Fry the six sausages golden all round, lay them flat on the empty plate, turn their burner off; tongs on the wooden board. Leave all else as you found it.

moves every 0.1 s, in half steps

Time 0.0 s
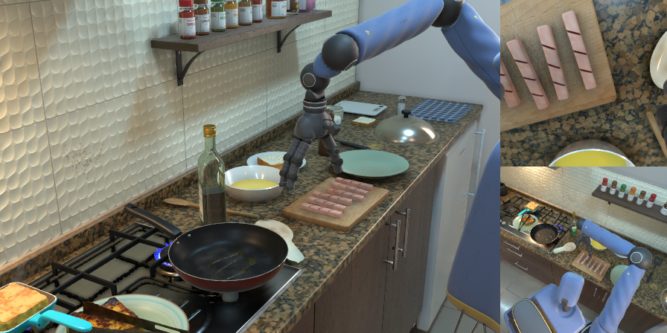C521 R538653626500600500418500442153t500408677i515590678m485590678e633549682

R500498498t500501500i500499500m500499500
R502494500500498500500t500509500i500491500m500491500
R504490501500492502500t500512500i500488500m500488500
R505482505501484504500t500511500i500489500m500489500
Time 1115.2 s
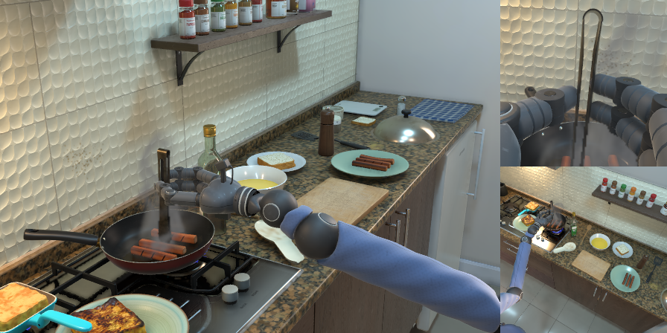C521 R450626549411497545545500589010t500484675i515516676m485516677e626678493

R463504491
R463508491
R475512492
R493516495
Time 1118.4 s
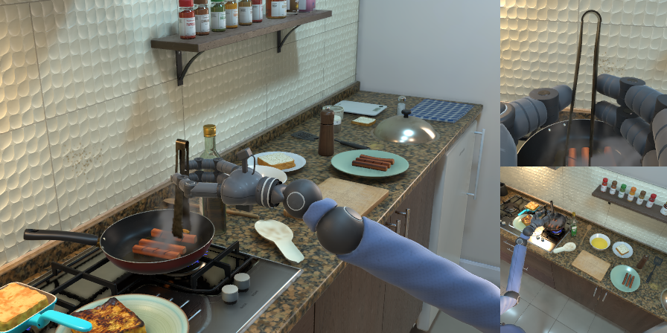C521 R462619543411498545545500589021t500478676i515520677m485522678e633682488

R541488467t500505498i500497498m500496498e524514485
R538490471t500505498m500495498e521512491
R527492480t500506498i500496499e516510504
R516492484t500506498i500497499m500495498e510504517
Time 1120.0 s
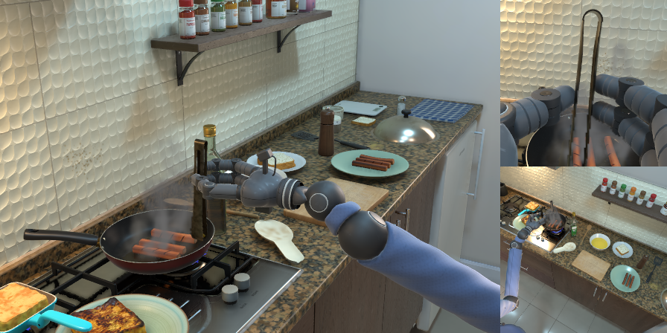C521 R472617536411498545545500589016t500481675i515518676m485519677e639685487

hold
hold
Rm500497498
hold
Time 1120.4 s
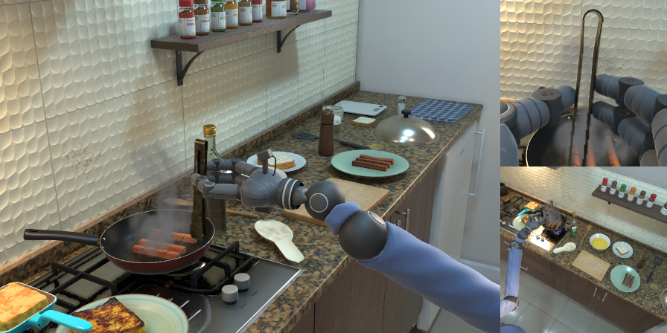C521 R472617536411498545545500589015t500481675i515518676m485519677e639685487

hold
hold
Rm500497499
Rt500504498
hold
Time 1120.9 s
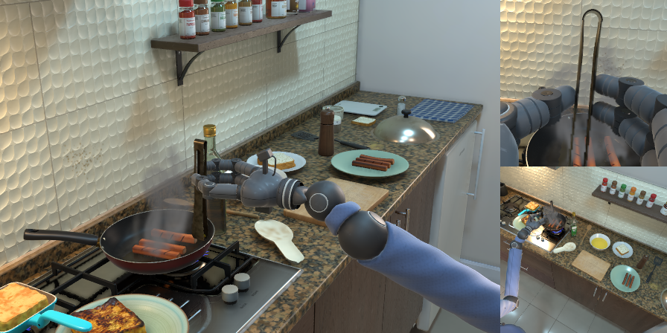C521 R472617536411498545545500589015t500481675i515518676m485519677e639685487

hold
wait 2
Rt500503498
Rt500503499m500498499
hold
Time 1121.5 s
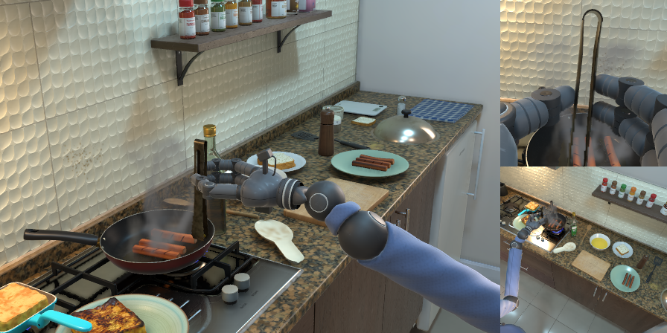C521 R472617536411498545545500589016t500481674i515518676m485519677e639685487

hold
hold
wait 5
Rt500505498m500496499
hold
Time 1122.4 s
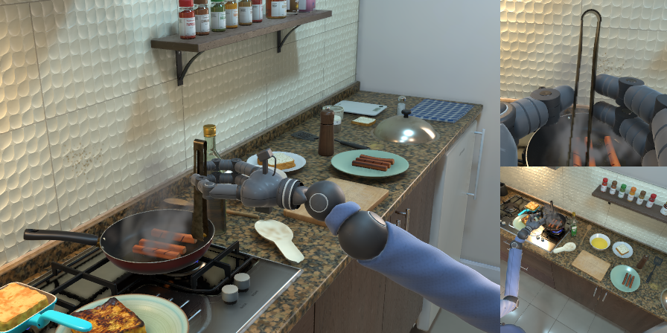C521 R472617536411498545545500589017t500480675i515518676m485520677e639685487

Rm500496499
Rt500505499m500496500
hold
hold
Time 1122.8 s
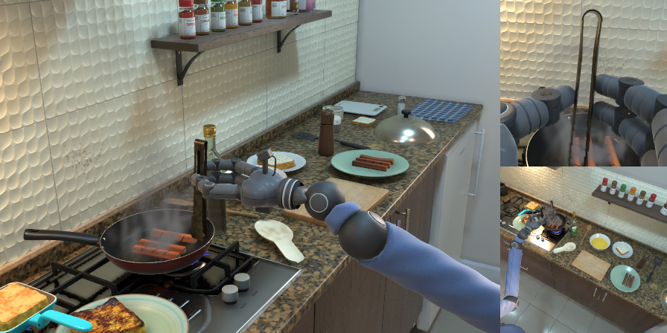C521 R472617536411498545545500589016t500481675i515518676m485520677e639685487

Rm500497499
hold
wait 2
Rt500504498
hold
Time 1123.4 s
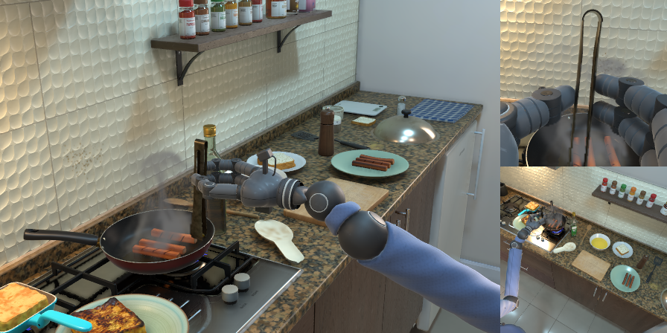C521 R472617536411498545545500589016t500481675i515518676m485519677e639685487

hold
Rm500497498
hold
hold
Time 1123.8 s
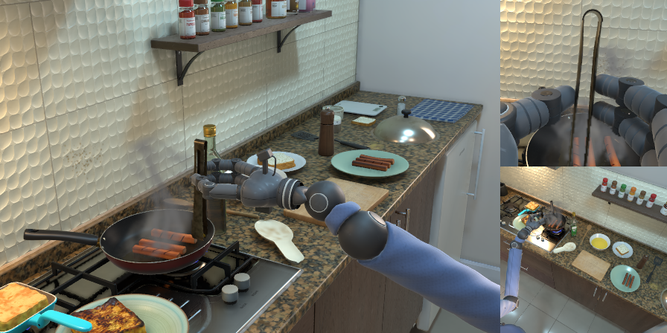C521 R472617536411498545545500589016t500481675i515518676m485519677e639685487

hold
hold
R495500505t500502500i500500501m500499500
R488504516t500509497i500495499m500493498
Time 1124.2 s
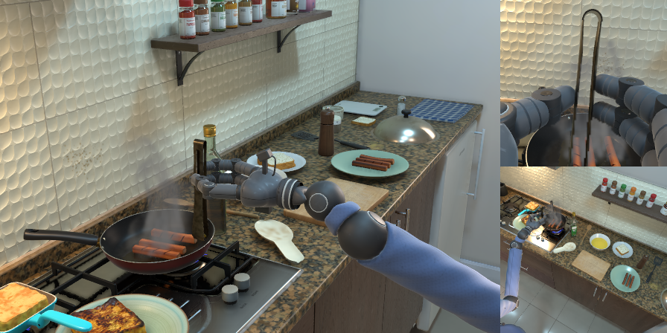C521 R472617536411498545545500589016t500481675i515518676m485520676e638685488

R478512531502498500500t500518493i500488496m500487496
R467518546500494500500t500521491i500484494m500483494
R462520557500494500500t500518492i500484495m500484495
R460522559500494500500t500518492i500484494e484486558
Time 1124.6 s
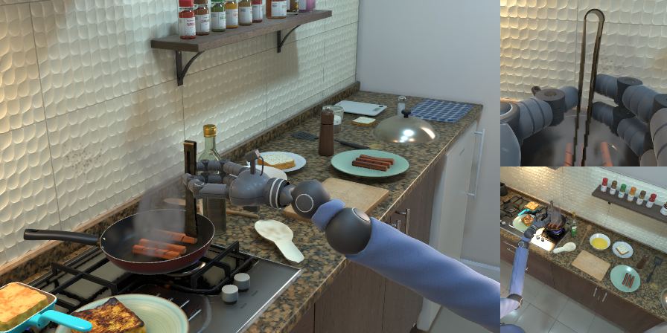C521 R466621544410497543543500590010t500485674i515517676m485517676e636684495

R460522557500494500500
R465518552500494500500
R475512537
R485504522500496500500
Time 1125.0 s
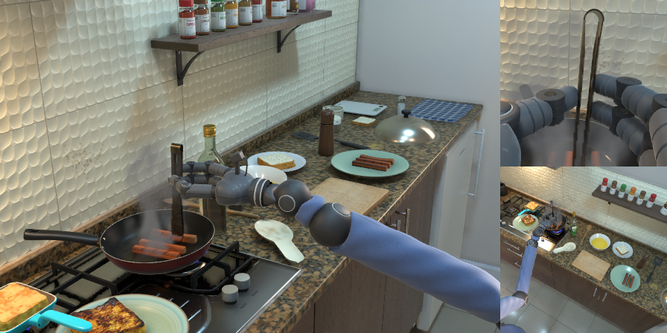C521 R456626557408497539539500592010t500485674i515516676m485517677e633681504

R495500507
hold
hold
R487500494
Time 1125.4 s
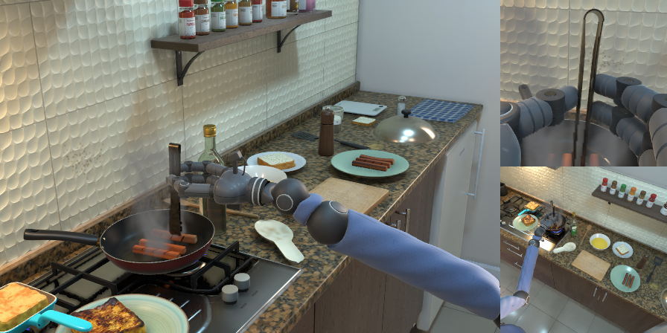C521 R456627559408497538538500592010t500485674i515516676m485517677e632680506

R471504490
R459504486502500498500
R458506486
R473512490
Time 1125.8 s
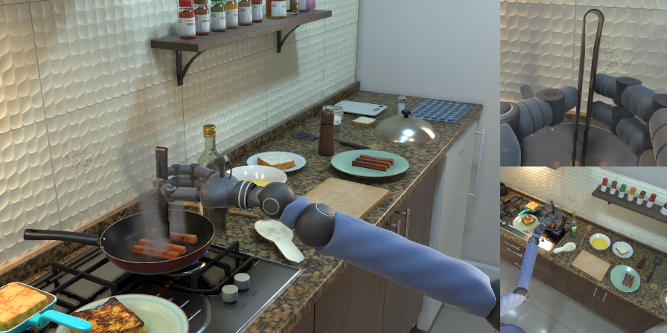C521 R449628557408498538538499592010t500485674i515516676m485517677e627677505

R493518493
R503512496e503500506
R503506496e501500508
R500504498
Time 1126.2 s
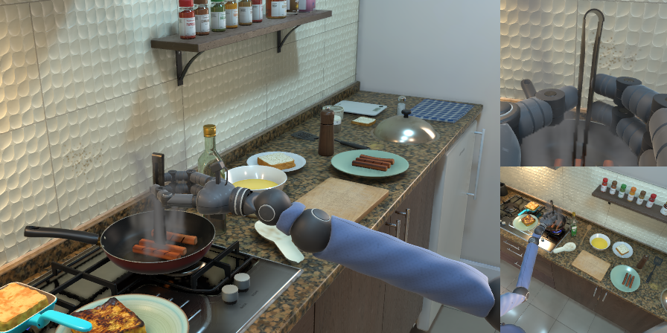C521 R447632557408498538538499592010t500485674i515516676m485517677e627677505

R500504498
R503502505
R507502509
R507504511
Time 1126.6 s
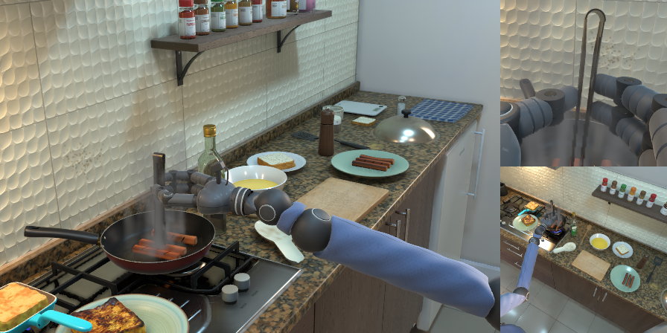C521 R447632558408498538538499592010t500485674i515517676m485517677e627677505

R507506511
R508506513
R508504513
R507492511
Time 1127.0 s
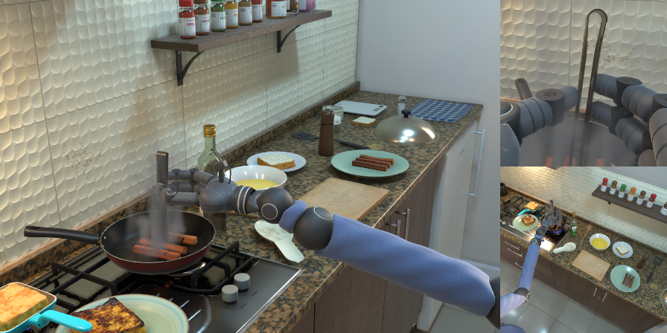C521 R448633561408498538538500592010t500484675i515516676m485517677e628678507

R505474507
R504450501
R503440496e483486510
R501458496e487488508
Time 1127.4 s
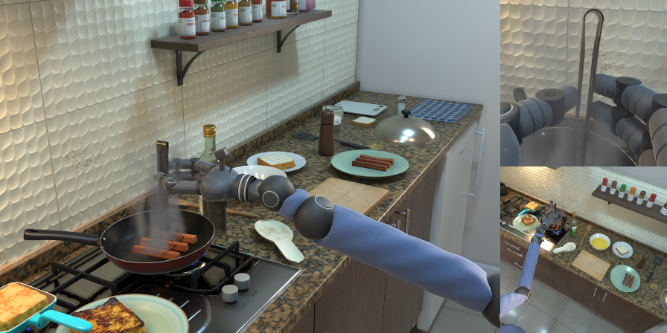C521 R449625562408498538538499592010t500484675i515516676m485517677e626676508

Re493494505
hold
hold
R507494491t500514494i500488495m500488495
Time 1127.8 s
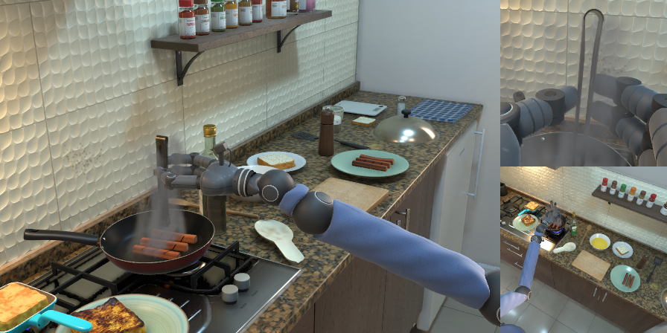C521 R449623562408498538538499592010t500484675i515516676m485517677e626676509

R514494484t500505499i500496499m500496499
R524492473t500499500i500501500m500501500
R533488464t500498500i500502500m500502500
R538484461t500498499i500503500m500503500
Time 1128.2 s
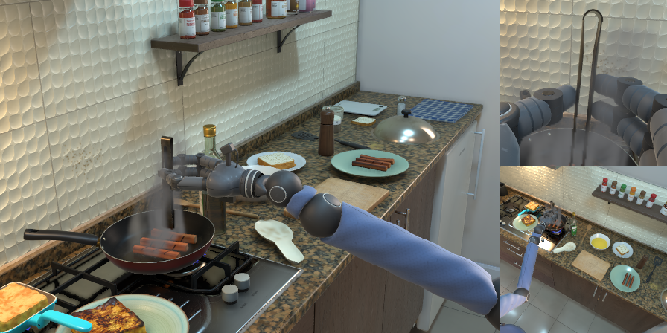C521 R453622557408498538538499592016t500481676i515519677m485519678e629678505

R540486459t500500499e525518483
R540486457m500499499e525516483
R541488455i500499499m500497499e525516479
R541488455t500504498i500498499e523516477
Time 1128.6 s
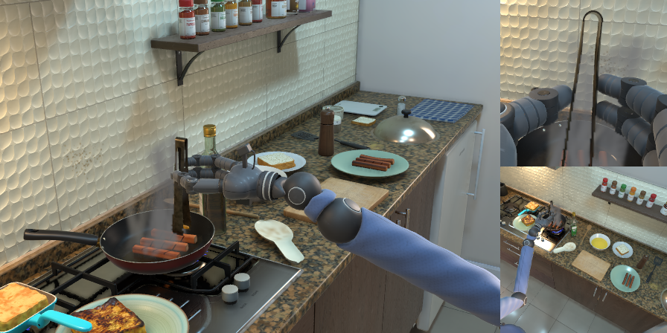C521 R462620548408498538538499592022t500478676i515521677m485523678e635683501

R540486457t500505498m500496499e523516477
R538486459m500495498e521514479
R535488463t500505498i500497499m500494498e519512480
R526492471t500505498
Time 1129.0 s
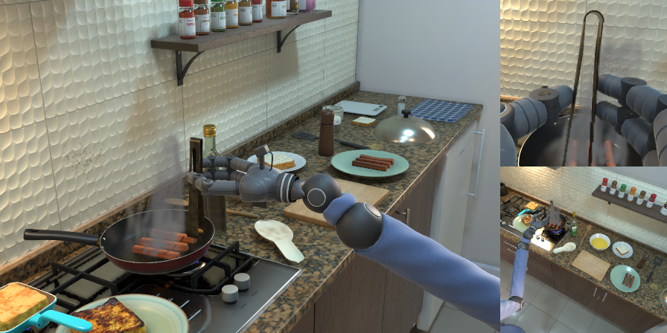C521 R470618541408498538538499592021t500479675i515521677m485523678e640686496

R515492482t500506498m500494498
R507496491
R503498494i500497498
hold
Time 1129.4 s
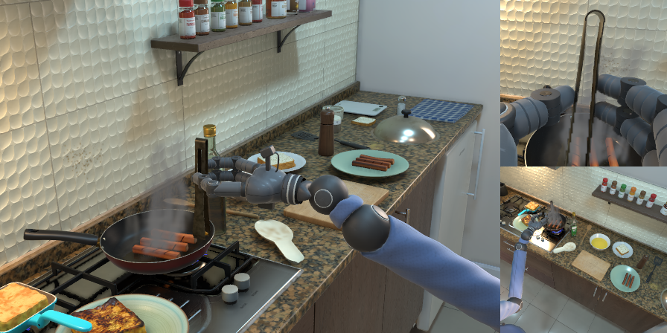C521 R472618538408498538538499592018t500480675i515520676m485521677e641687494

Ri500497499m500494499
hold
hold
hold
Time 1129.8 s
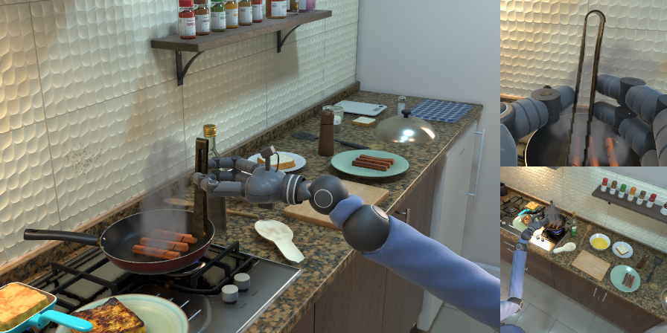C521 R472617538408498538538499592017t500481675i515520676m485520677e641687494

R492500501
R477504507
R458512514i500498500m500496499
R441516520
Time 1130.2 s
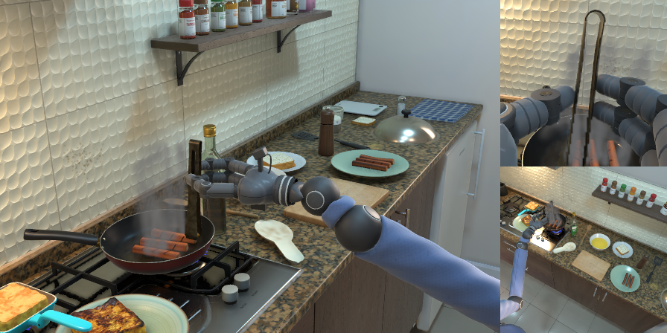C521 R469619539408498538538499592017t500481675i515520676m485520677e638685495

R430520525498500500500e452470524
R428520526
R430520527498500498500m500497498
R434522525
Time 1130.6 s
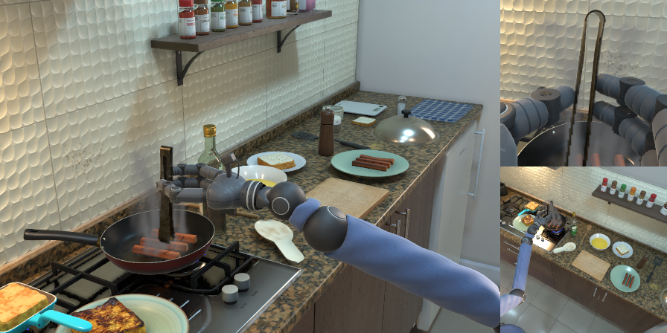C521 R451625546408499539539500592017t500481675i515520676m485520677e628679499

R453526516
R473528508t500505499
R490528501
R498526498
